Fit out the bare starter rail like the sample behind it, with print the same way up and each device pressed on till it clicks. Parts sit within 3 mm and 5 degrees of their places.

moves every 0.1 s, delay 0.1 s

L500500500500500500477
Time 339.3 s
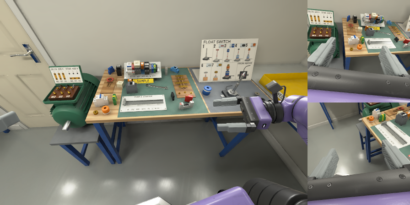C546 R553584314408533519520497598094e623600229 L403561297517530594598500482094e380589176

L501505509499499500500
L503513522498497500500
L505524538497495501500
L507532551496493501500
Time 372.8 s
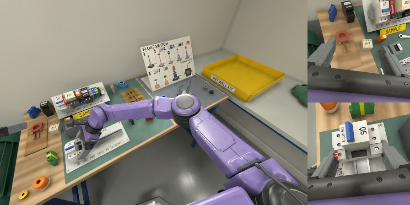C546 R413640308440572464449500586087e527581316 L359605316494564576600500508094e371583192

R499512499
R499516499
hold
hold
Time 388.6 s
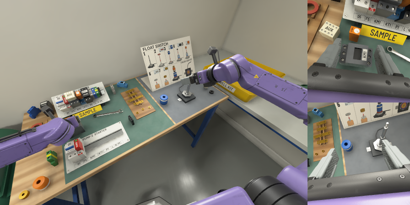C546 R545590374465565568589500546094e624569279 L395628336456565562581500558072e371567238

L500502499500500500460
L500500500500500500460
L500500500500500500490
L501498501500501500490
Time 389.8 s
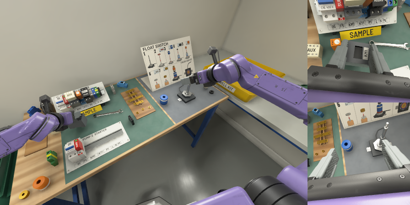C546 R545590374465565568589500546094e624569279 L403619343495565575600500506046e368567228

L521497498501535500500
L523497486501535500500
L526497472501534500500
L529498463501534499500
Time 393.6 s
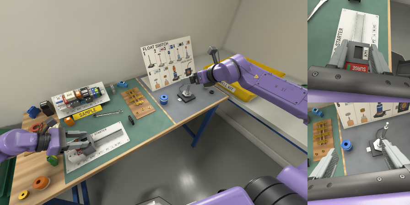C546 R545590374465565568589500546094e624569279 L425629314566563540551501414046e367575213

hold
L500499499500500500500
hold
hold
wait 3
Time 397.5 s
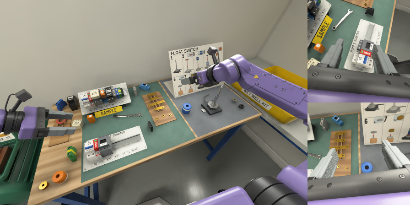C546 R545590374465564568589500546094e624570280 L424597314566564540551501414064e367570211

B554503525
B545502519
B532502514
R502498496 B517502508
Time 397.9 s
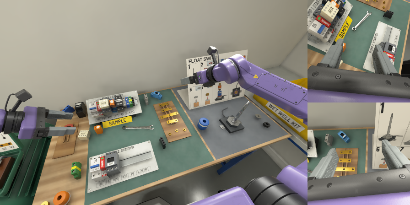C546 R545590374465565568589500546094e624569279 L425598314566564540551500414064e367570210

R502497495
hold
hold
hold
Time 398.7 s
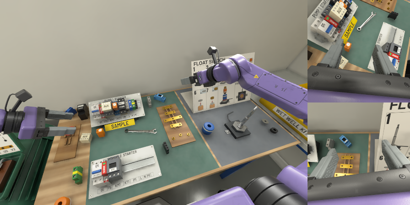C546 R545590374465565568589500546094e624569279 L425598314566564540551501414064e367570211

R494511496495509498500 L491489504500492500500
R487523493490517496500 L480480509500484500500
R481532490486524495500 L470470513500476500500
R478536490484527495500 L464465514500472500500
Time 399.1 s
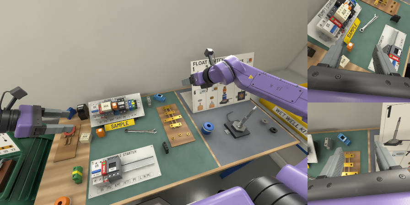C546 R543594373473569567593501537066e621565282 L421594315562564546559501419064e367571210

R476538496482529496500 L462462514500470500500
R474539504481529498500 L461462515500469500500
R471537517482528501500 L461461515500469500500
R468535528483527502500 L460461515500469500500
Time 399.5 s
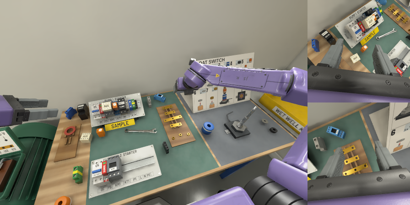C546 R535607372499584555600500502066e605548297 L408580321541564565584500446064e367570207

R467533537485526503500 L460461514500469500500
R466531541486524504500 L461462513500469500500
R467529544487522505500 L463464511500471500500
R468527544488521506500 L467467510500474500500
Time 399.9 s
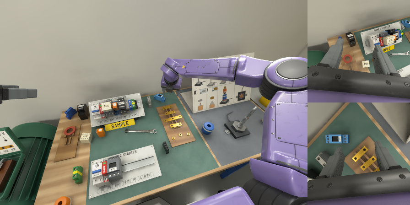C546 R523620384512593534595499468066e579548314 L393566326513564576598500483064e368565210

R474527536491517506500 L478477506500482500500
R481525526495512505500
R491517515498506503500
hold
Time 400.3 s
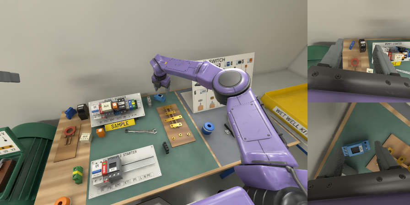C546 R512631396512598518585499447066e556561321 L384557328494564576600500507064e369560213

hold
hold
hold
hold
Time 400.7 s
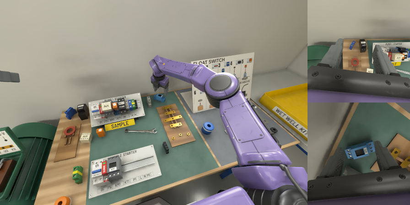C546 R511633398511598517584500445066e553564322 L384557328494564577600500508064e368560214

hold
R500499501
R501499501
hold
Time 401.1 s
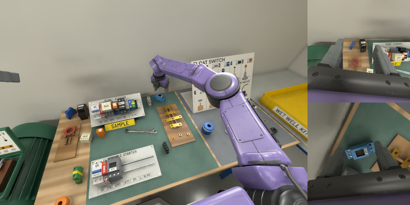C546 R512632399511598517584500445066e553564322 L384557328494564577600500507064e368560214

hold
hold
R499507501500493500500
R498514501500487500500
R499519501500488500500
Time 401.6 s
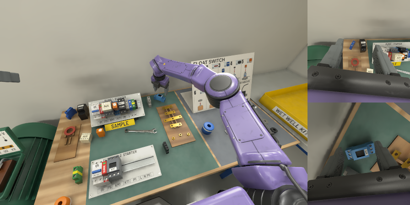C546 R512634399511598518586500449066e553564322 L384557328494564577600500507064e369560214

R499517500
R500512500
R499507499500500500460
R500503500500500500460
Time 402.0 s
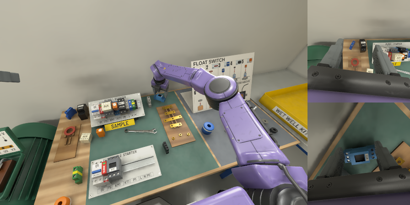C546 R511640399509598519590500456066e554567322 L384557328494564576600500507064e368560214

R500500500500500500460
R500500500500500500490
R500498499500500500490
R501488494500500500490
R502477486500502500500
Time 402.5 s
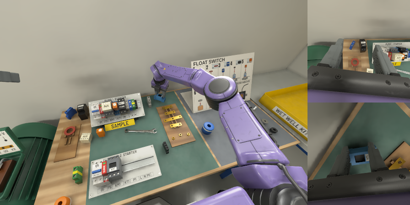C546 R511640399509598519590500456039e554568322 L384557328494564577600500507064e368560214

R504472467500505500500
R505475447500507500500
R502483434500510500500
R498489430499511499500
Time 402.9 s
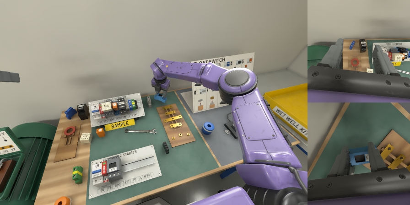C546 R512631389510598519588501452039e564558320 L384557328494564576600500507064e369560213

R493494430499513499500
R489497430499513500500
R487499430499514500500
R486500430499514500500
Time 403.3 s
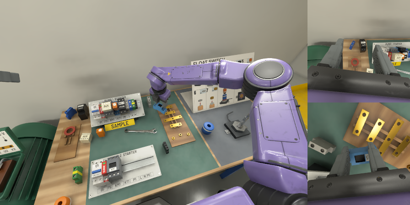C546 R510628360513598518578501438039e575548315 L384557328494564576600500507064e369560214

R484500431499515500500
R482500431499515500500
R479501432499515500500
R477501433499516500500
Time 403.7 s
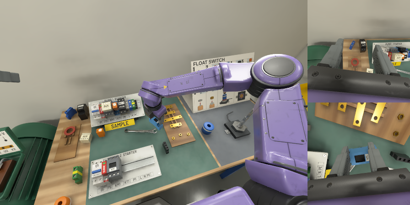C546 R504628338515598515567501426039e574546314 L384557328494564576600500507064e368560214

R474501434499516500500
R472501435499517500500
R468501436499517500500
R465502439499517500500
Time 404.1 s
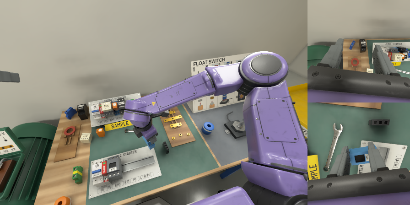C546 R495628314518598512551501414039e564545316 L384557328494564576600500507064e368560214

R459504449499516500500
R456507462499515501500
R463515477499511501500
R475520488
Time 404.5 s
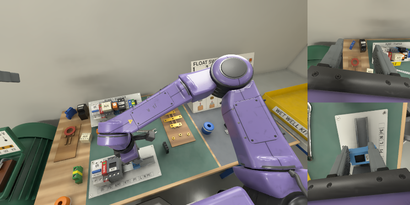C546 R482630295521598508532501405039e545548316 L384557328494564577600500508064e369560214

R488517495
hold
hold
R500500500
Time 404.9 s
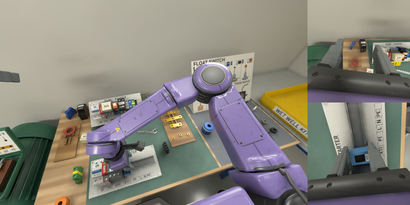C546 R475635291520598506528500404039e538553316 L384557328494564576600500507064e369560214

hold
hold
hold
R495501498500501500500
R491503496
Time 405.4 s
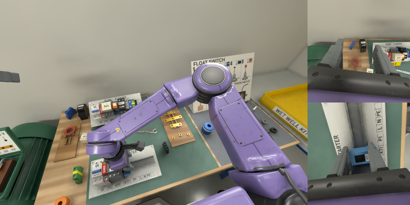C546 R475635292520598506528500404039e538553316 L384557328494564577600500507064e369560214

R491504496
R495505498
R498507500
R498509500
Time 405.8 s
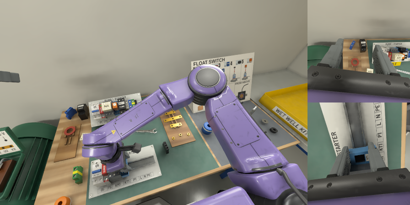C546 R473637291521598506527500404039e535554315 L384557328494564577600500507064e368560214

R498507500 L499500500
hold
hold
hold
R498505500
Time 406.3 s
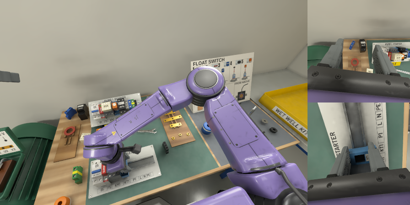C546 R472638291520598506527500404039e534555316 L384557328494564577600500507064e368560214

R498508500
R498511500
R498514500
R498515500
R498514500
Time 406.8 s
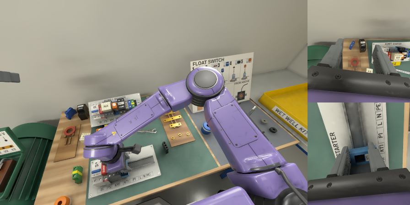C545 R472639291520598506527500404039e533556316 L384557328494564577600500507064e367560214

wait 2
R498508500
R499502501
R499499501
R499498501
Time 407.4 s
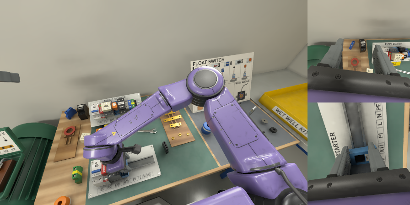C546 R472639291520598506527501404039e534555316 L384557328494564577600500507064e368560214

hold
hold
hold
hold
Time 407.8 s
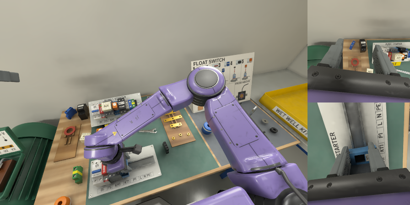C546 R473639291520598506527501404039e535555316 L384557328494564577600500507064e368560214

R500500500500500500500
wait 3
R500500500500500500519
hold
hold
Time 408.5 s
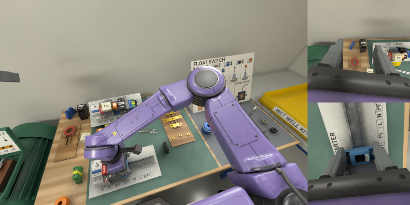C546 R473639291520598506527501404058e535555316 L384557328494564577600500507064e368560214

hold
R500494500 L496500498
R499480501 L485500493
R495464504 L470501486
R485451510 L456501478500499500500
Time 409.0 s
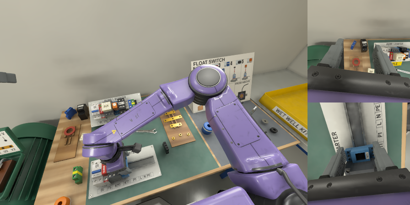C546 R472634291520598506527501404058e535554315 L381557327494564577600500507064e368561213

R480452512e495483491 L455502477
R484469509e496509502 L470502484
R493488504e498532511 L488502494
Re500546515
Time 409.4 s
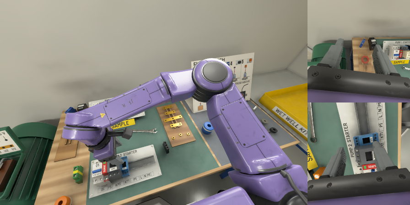C545 R467619295520598506527501404058e536549314 L367558320494564577600500508064e368566207

Re499546512
Re499546509
Re497543505
Re497542503
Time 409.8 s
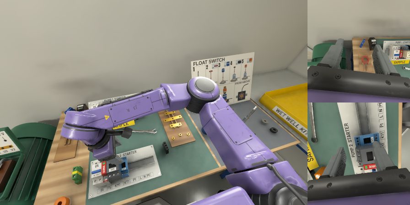C546 R467619295520598506527500404058e535565318 L367558320494564576600500508064e368567206

Re495538500 Le500499500
Re496534498
R495495504501498499496e491517496 L495500497
R481482515502492496500e479483493 L479500490
